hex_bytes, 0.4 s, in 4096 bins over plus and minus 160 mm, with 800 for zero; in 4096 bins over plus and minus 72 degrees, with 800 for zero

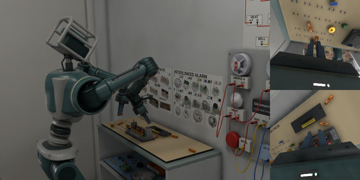R 59 535 1805, 43 87 24, 25 15 -96, 23. L -119 544 2035, -21 97 -11, 45 0 -89, 11. Base. Camera 646, -1 19 98, 100 3 0

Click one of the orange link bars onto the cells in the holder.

B159AF9F47116AAB13CB57DAD8C6B27F78047D9FFF800800800
